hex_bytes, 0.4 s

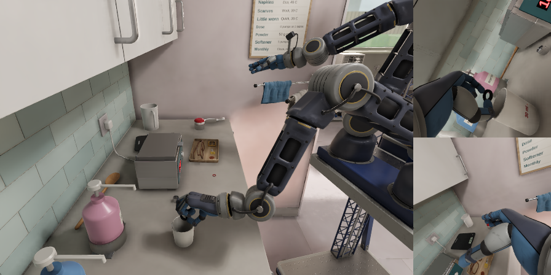R 187 146 920, -93 36 -10, -8 8 99, 81, tips 13 -10 103, 18 89 104, 3 90 105, -11 90 102. L -69 470 465, -64 77 -4, 74 61 -27, 11, tips 14 -20 91, 15 -51 93, 5 -37 57, -8 -35 50. Camera 562, 0 44 90, 100 0 0

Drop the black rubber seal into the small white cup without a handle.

800800800800800800000800800800800800800800800800800800800800800800800800800C5480482380D7F178F7FF80080082880080B824
